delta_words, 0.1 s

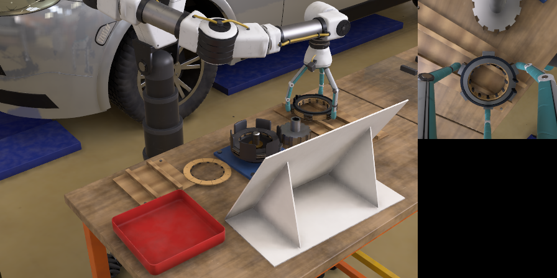R 307 873 1584, 0 100 0, -61 0 80, 149, tips 0 -79 200, 70 42 200, -71 42 200. Base. Camera 906, -1 53 85, 100 3 0

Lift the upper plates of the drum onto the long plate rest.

R left 5 up 46 near 6 cw 2 open 10t500493500i504502500m496503500 B500500500
